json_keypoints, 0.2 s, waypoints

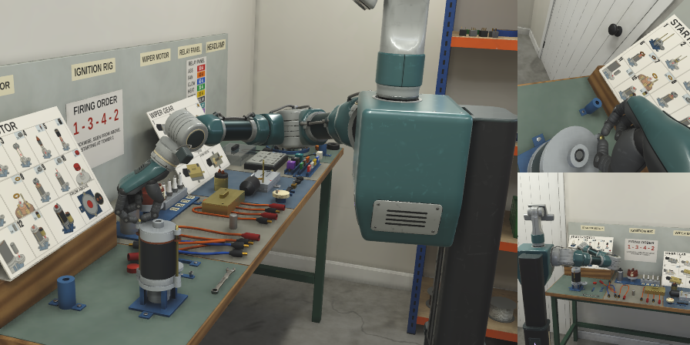R 547 -157 177, 0 0 -100, 92 39 0, 1, tips 17 34 107, 19 55 108, 6 45 63, -11 43 57, -22 41 52. Base. Camera 158 1017 656, 11 -95 -28, -99 -13 4
{"arm": {"points": [547.3, -157.4, 296.8, 537.6, -161.3, 176.8, 556.8, -153.2, 176.8], "thumb": [16.7, 34.0, 106.7], "index": [18.7, 54.7, 108.3], "middle": [6.4, 45.1, 63.3], "ring": [-10.6, 42.8, 56.7], "little": [-22.1, 41.2, 51.7]}, "base": [0.0, 0.0, 0.000]}

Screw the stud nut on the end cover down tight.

{"arm": {"points": [547.5, -155.0, 296.3, 538.3, -158.9, 176.3, 556.7, -151.0, 176.3], "thumb": [16.7, 35.0, 105.7], "index": [18.7, 53.7, 107.3], "middle": [6.4, 45.0, 63.7], "ring": [-9.8, 42.2, 57.9], "little": [-22.1, 42.2, 51.8]}}
